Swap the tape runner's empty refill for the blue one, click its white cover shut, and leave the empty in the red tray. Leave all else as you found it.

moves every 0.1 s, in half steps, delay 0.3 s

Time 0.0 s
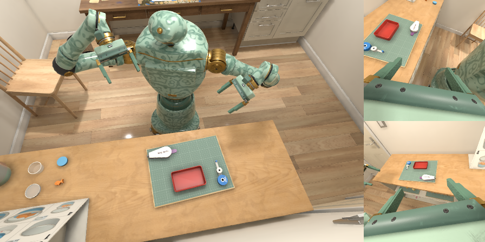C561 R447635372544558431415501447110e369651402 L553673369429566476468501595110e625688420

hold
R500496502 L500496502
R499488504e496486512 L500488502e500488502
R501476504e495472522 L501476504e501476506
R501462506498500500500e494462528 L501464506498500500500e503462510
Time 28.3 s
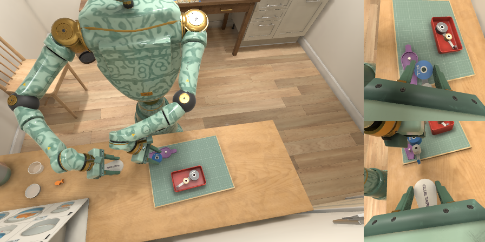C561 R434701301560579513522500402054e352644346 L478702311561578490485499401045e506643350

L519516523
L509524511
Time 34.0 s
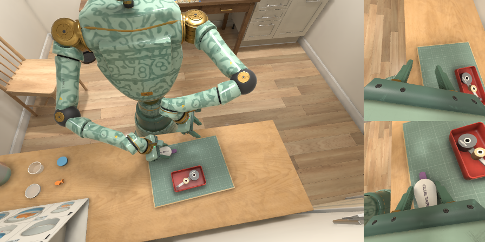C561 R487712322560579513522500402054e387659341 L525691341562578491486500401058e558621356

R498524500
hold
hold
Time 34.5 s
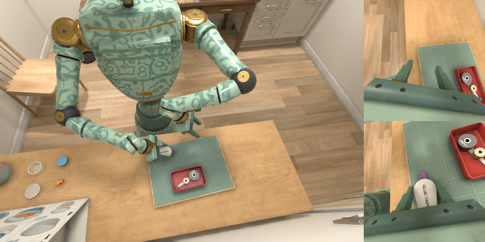C561 R487713322561578513522499402054e387659341 L525691341562578491486500401058e558621356

R498502500
R498494500499500504500
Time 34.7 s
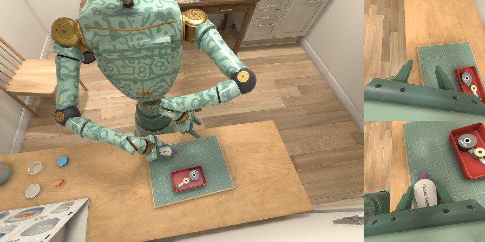C561 R487713322561578513522500402054e387659341 L525691341562578491486500401058e558621356

R500490500
R500488502
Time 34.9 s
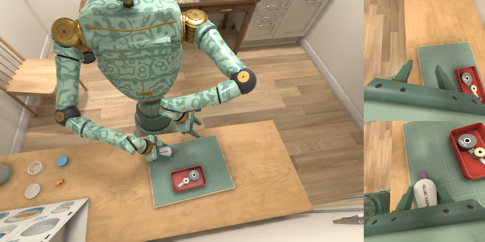C561 R487713322561578513522500402054e387659341 L525691341562578491486500401058e558621356

R500492502
hold
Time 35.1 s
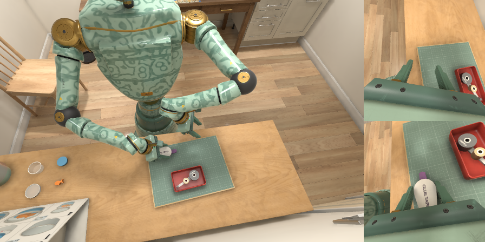C561 R487712322560579513522500402054e387659340 L525691341562578491486500401058e558621356

hold
R500504500
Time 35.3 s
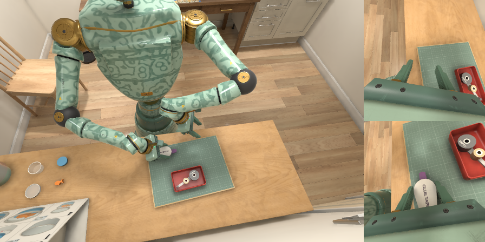C561 R487711322560579513522500402054e387658340 L525691341562578491486500401058e558621356

R500508500
R500508502
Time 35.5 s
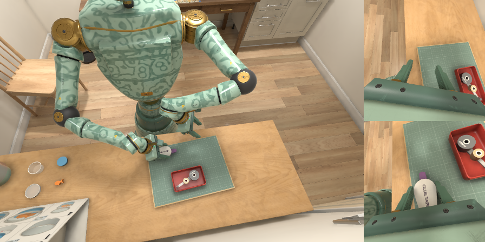C561 R487711322560579513522500402054e386658340 L525691341562578491486500401058e558621356

R500502502500500500517
hold
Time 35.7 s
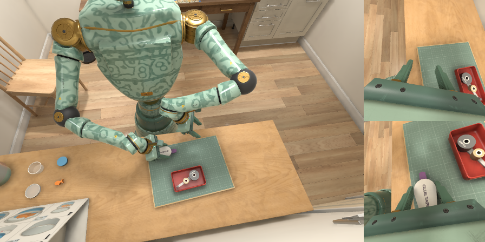C561 R487712322560579513522500402054e387658340 L525691341562578491486500401058e558621356

R500498500
hold
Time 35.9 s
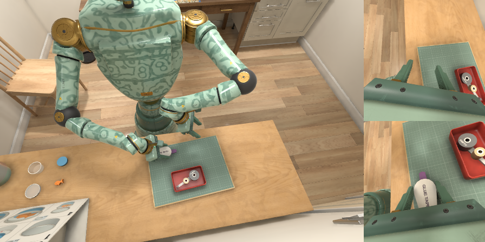C561 R487712322560579513522500402057e387658340 L525691341562578491486500401058e558621356

hold
R500494500
R498486500
R492466499
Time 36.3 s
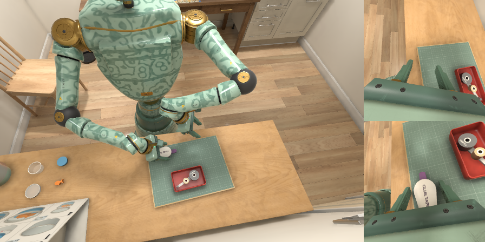C561 R487712322560579513522500402071e387658340 L525691341562578491486500401058e558621356

R486446498
R474432495
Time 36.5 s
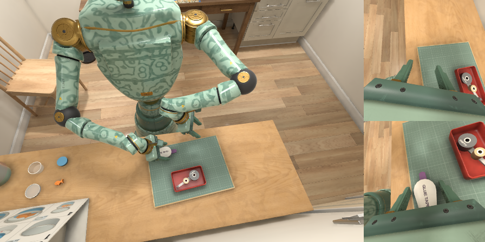C561 R487712322560579513522500402071e387658340 L525691341562578491486500401058e558621356

R463426493500500500529
R451422492
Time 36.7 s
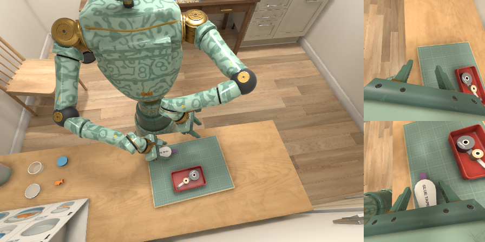C561 R486709322560579513522500402071e386657339 L525691341562578491486500401058e558621356

R445420489
R455438490
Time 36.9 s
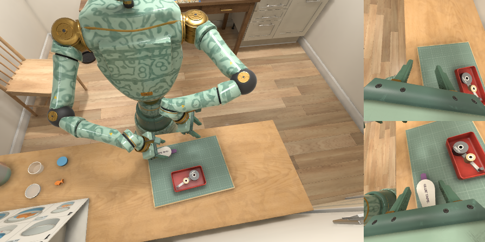C561 R484702321560579513522500402071e383654338 L525691341562578491486500401058e558621356

R472462494
R488482498
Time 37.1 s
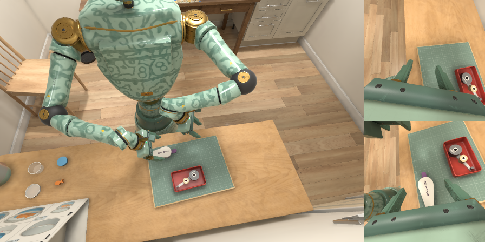C561 R479694321560579513521499402100e377650337 L525691341562578491486500401058e558621356

hold
hold
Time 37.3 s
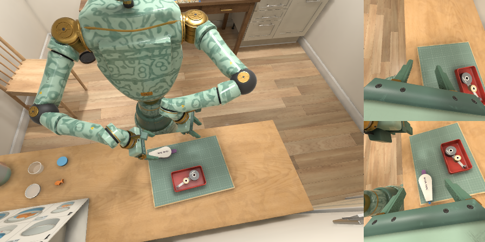C561 R473687319560579512521499402100e372646336 L525691341562578491486500401058e558621356

hold
hold
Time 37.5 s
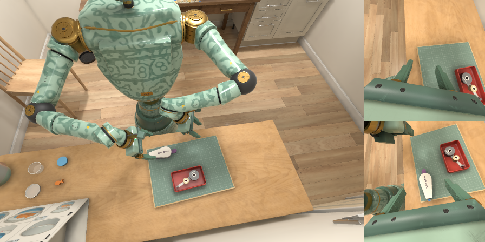C561 R472685319560579513522500402100e371644336 L525691341562578491486500401058e558621356

hold
hold
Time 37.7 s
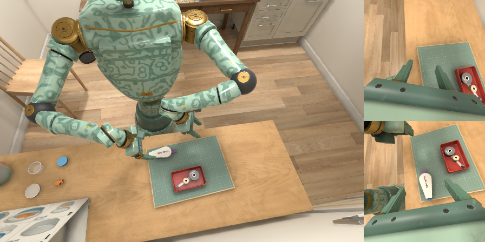C561 R472685319560579513522500402100e371644336 L525691341562578491486500401058e558621356

hold
hold
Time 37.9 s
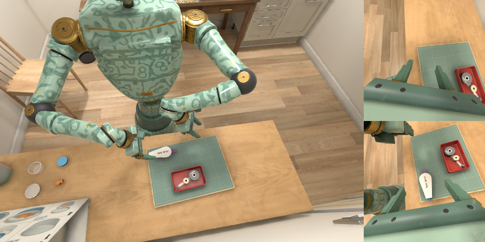C561 R472685319560579513522500402100e371644336 L525691341562578491486500401058e558621356

hold
hold
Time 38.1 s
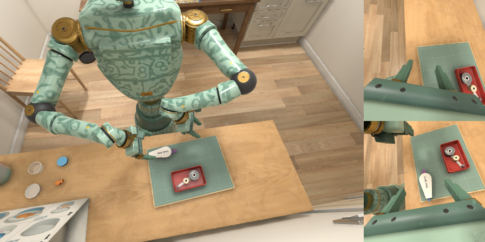C561 R472685319560579513522500402100e371644336 L525691341562578491486500401058e558621356

hold
